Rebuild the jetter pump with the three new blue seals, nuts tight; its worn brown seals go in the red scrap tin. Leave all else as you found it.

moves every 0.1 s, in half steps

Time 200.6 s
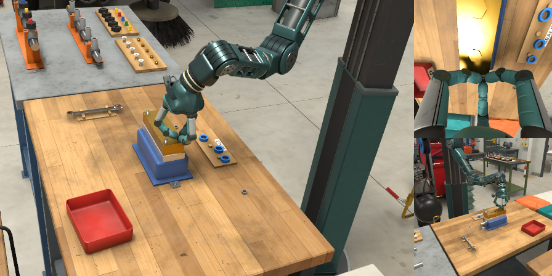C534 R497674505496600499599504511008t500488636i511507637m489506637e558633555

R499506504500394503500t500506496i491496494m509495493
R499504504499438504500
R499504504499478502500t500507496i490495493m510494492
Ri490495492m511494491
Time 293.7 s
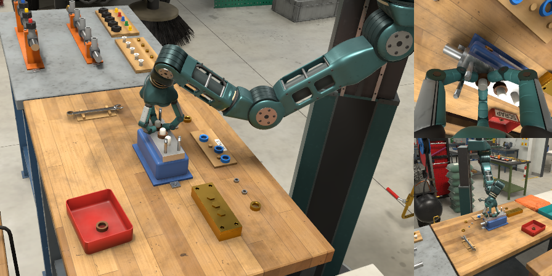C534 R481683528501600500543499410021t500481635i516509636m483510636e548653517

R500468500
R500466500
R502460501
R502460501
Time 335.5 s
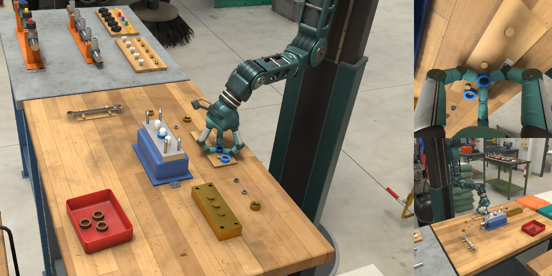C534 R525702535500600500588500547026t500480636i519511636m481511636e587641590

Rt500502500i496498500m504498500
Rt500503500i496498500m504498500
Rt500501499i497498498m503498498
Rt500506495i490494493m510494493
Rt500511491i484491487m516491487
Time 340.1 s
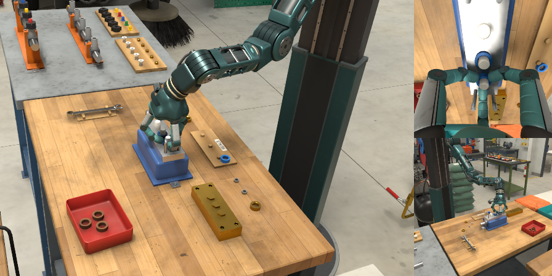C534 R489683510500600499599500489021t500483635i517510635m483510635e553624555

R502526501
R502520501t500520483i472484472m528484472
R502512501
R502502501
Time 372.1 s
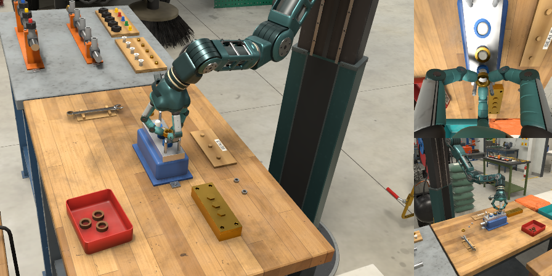C534 R490676510500600500599500489021t500481636i517510636m485509635e553624555

R500516500i492492493m505495496
R500520500i492491493m505495496
R500518500i493491494m505495497
R500514500i493491494m505495497
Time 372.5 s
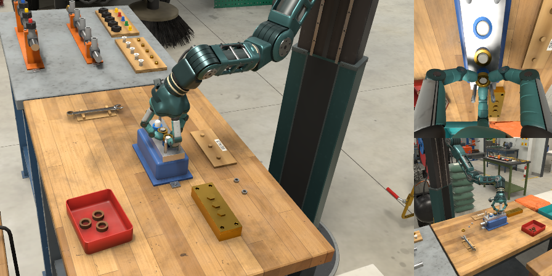C534 R490680510500600500599500489021t500481636i517510636m485509635e553624555

R500508500i493491493m505495496
Ri493491493m505495496
Ri493491494m505495497
Ri493491494m505495497
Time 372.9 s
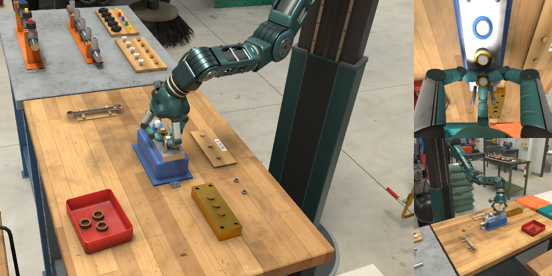C534 R490681510500600500599500489021t500481635i517510636m484509635e553624555

Ri493491494m505495497
Rt500503498i496495497m503497498
Rt500499500i499500500m501500500
Ri501500500m499500500
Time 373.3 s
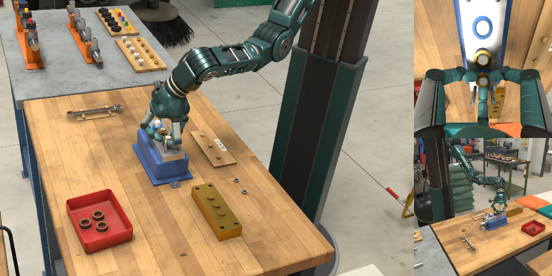C534 R490681510500600500599500489023t500480636i518510636m484509636e553624555

Rt500498500i501501500m499501500
Rt500498500i502501500m498501500
Rt500497500i502501500m497501500
Rt500495500i504503500m495503500
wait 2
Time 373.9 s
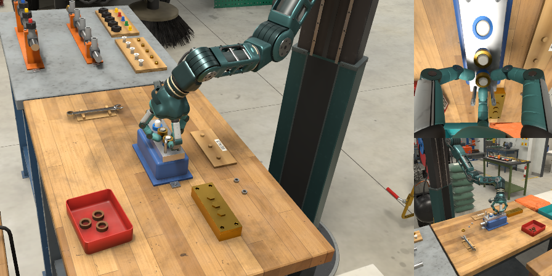C534 R490681510500600500599500489033t500474636i522512636m479512636e553624555

Rt500500501
R500490500t500500501m499501500
R500470500
R498456509500502500500
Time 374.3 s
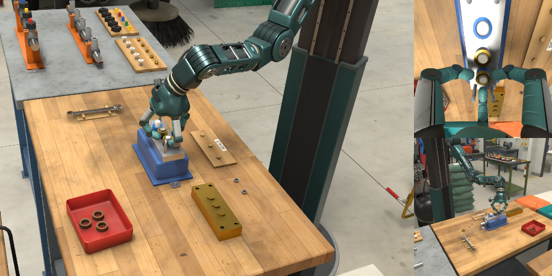C534 R490678510500600500599500489036t500474637i523513636m477513636e553624555

R494450523
R489454548
R483464574500502500500
R475478593
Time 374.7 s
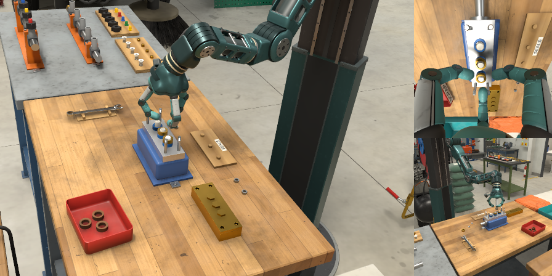C534 R487668520500600500599500488036t500474637i523513636m477513636e553627560

R473490602500504500500
R473500602
R473508602501504498500
R474514601
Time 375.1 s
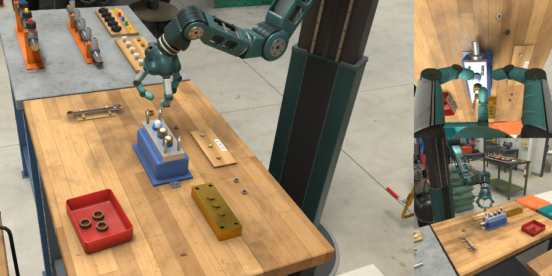C534 R481668542500600499599500485036t500474637i523513636m477513636e553631571

R474522601502502501500
R475530599502502501500
R476538595500504500500
R476550589
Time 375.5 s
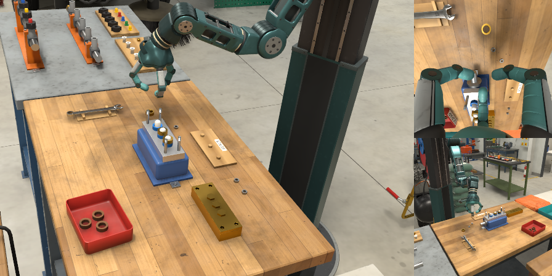C534 R476674564500600500599500483036t500474637i523513636m477513636e554633581

R479562582502502501500
R482572568502502501500
R486578551
R490574534
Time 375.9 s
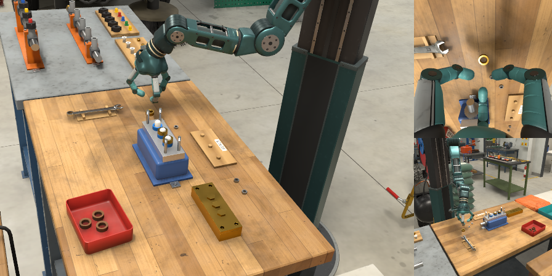C534 R472689579501600500598499482036t500474637i523513636m477513636e554634586

R496560517
R498538506
hold
R501502498
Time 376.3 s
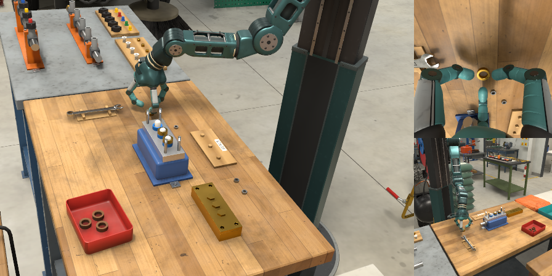C534 R471698581500600500598500482036t500474637i523513636m477513636e553633587

hold
R500500500500502500500
hold
hold
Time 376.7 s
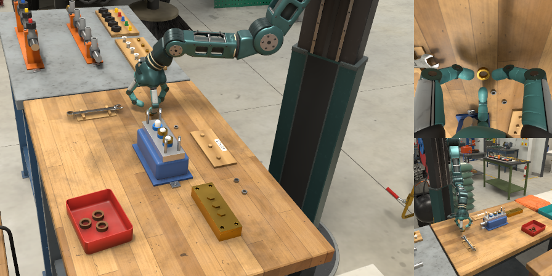C534 R471698581500600500598500481036t500474637i523513636m477513636e553633587

R500504500
R501510498
R501518498
R501524498
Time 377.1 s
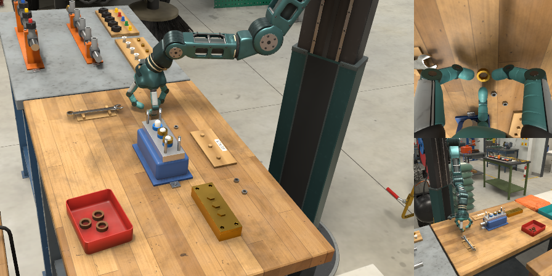C534 R471701581500600500598500481036t500474637i523513636m477513636e553633587

R500522500
R500516500
hold
hold
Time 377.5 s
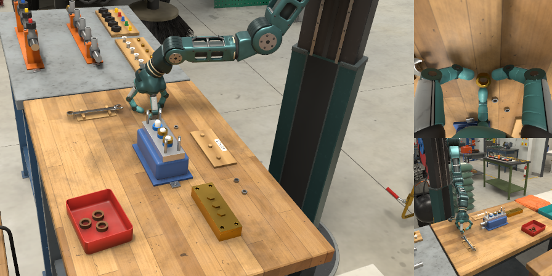C534 R471704581500600500598500481036t500474637i523513636m477513636e552633587

hold
Rt500505500i496498500m504498500
hold
Rt500505500i496498500m504498500
Rt500503500i496498500m504498500
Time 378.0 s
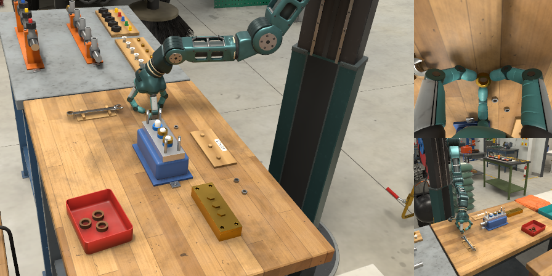C534 R471704581500600500598500481027t500479636i519511636m481511636e552633587

Rt500503500i496498500m504498500
Rt500503500i496498500m504498500
Rt500500499i499499499m501499499
Rt500502498i495497497m504497497
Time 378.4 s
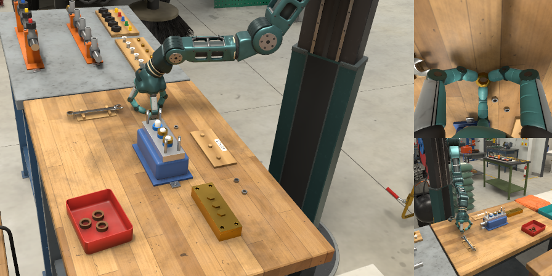C534 R471704581500600500598500481023t500480637i517510637m483510637e552633587

R500502500t500505496i492495494m508495494
Rt500506496i491495494m509495494
R500496500
R500492500
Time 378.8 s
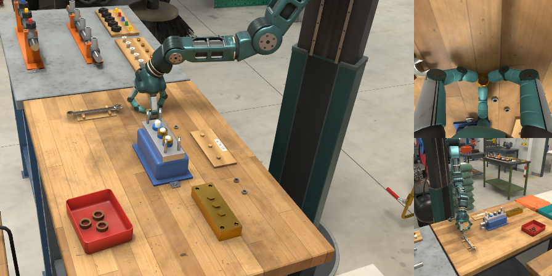C534 R471704581500600500598500481021t500481635i516509636m484509635e552633587

R500488500
R500484500
R500480500
R500476500
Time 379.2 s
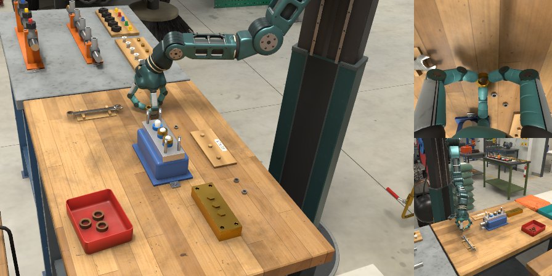C534 R471700581500600500598500481021t500481635i516509636m484509635e553633587

R503482500
R500492500
hold
R500498500
hold
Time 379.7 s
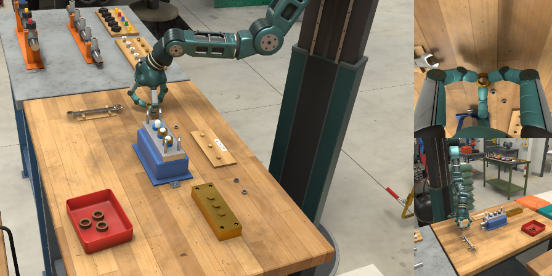C534 R471698581500600500598500481021t500481635i516509636m484509635e553634587

R500500500
R499490494500502500500
R503474484500508500500
R507456467500518500500
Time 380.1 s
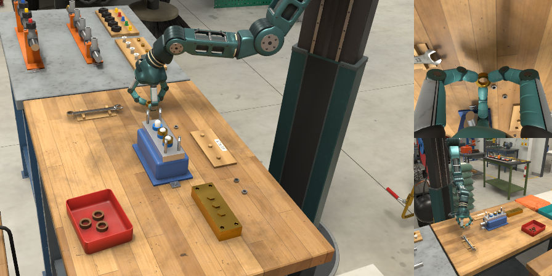C534 R472694579500600500597500477021t500481635i516509636m484509635e554634586

R510442446500528500500
R513436431500534500500
R515436422500538500500
R515438419501542498500
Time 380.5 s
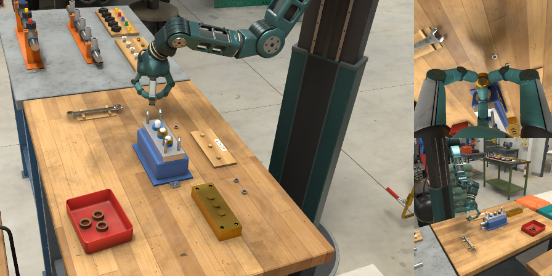C534 R475681564499600500588501452021t500481635i516509636m484509635e552632579

R515440416501544498500
R516444412498544499500
R517448410498546499500
R517458410501548498500
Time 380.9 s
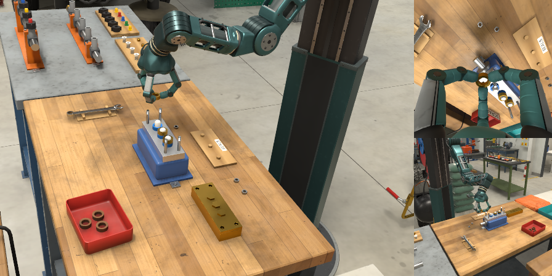C534 R478669544499600500566500425021t500481635i516509636m484509635e546625567

R517472410501546498500
R515492422498540499500
R511518442498530499500
R507536467500518500500
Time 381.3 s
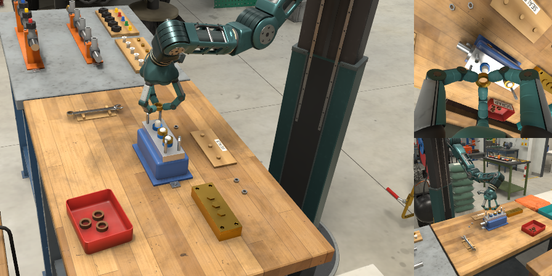C534 R481669529500600501543501410021t500481635i516509636m484509635e541616555

R503542487500508500500
R500534497
hold
hold
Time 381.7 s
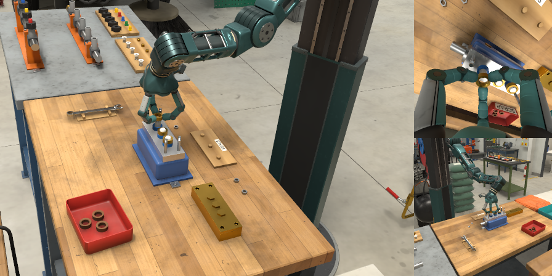C534 R481675528500600501542500409021t500481635i516509636m484509635e540614553

hold
Rt500504498i491494494
R502502501
R500504500
R500508500
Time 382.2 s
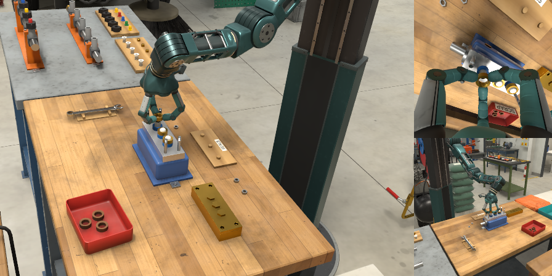C534 R481675528500600500542500409021t500481636i516509636m484509635e540614553

R500512500
R502516501
R500518500
R500518500
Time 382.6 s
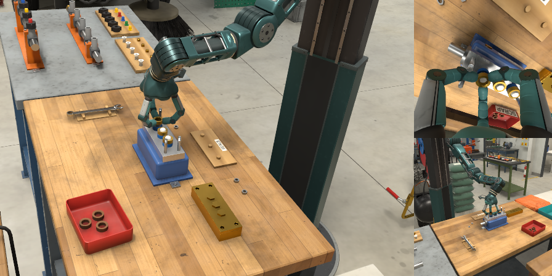C534 R481679528500600500542500409021t500481636i516509636m484509635e540614553

R500514500
R500508500
hold
hold
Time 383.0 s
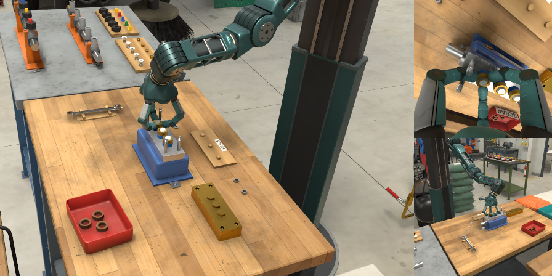C534 R481681528500600500542500409021t500481636i516509636m484509635e540614553

Rt500502499i496497497m504497498
R500502500t500499500i499500500m501500500
Ri501500500m499500500
Rt500498500i501501500m498501500
Rt500498500i502501500m498501500
Rt500497500i502501500m498501500
Rt500497500i503502500m497502500
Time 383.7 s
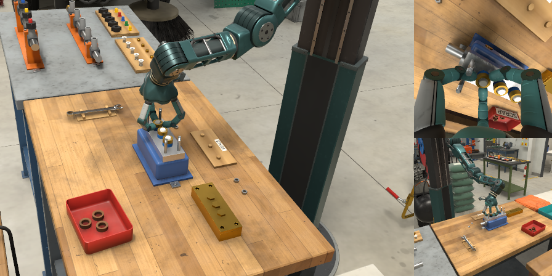C534 R481681528500600500542500409027t500478636i519511636m481511636e540614553

Rt500497500
Ri502501500
Rm499501501
R500490500
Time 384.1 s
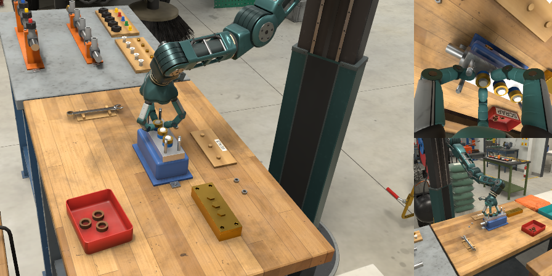C534 R481681528500600500542500409032t500475636i521512636m479512636e540614553

R500474500t500500501
R504460495500496500500
R513456487500490500500
R527460470500476500500
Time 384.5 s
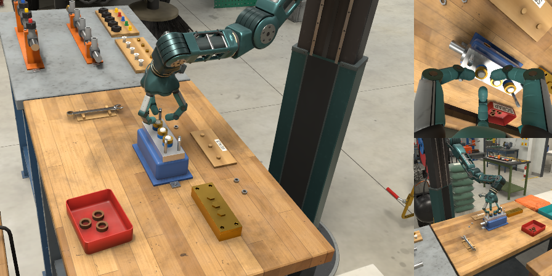C534 R482673527500600500545500411033t500475637i521512636m479512637e542615553

R544470450500460500500
R556480435500448500500
R561490426500444500500
R562498424500442500500
